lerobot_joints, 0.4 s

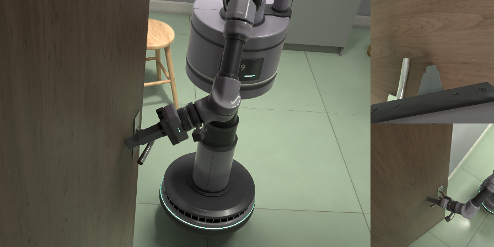R joints 14 70 64 -104 65 9, 648 -371 1060, 17 -89 -43, 25 -38 89, 0. Torso joints 274. Camera 1742 -392 2043, -76 11 -64, 6 99 10
{"j1.pos": 13.7, "j2.pos": 69.6, "j3.pos": 63.6, "j4.pos": -104.0, "j5.pos": 65.2, "j6.pos": 8.9, "grip.pos": 0, "t1.pos": 274.4}

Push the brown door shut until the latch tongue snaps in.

{"j1.pos": 19.2, "j2.pos": 69.9, "j3.pos": 62.9, "j4.pos": -105.8, "j5.pos": 60.5, "j6.pos": 9.7, "grip.pos": 0, "t1.pos": 274.4}
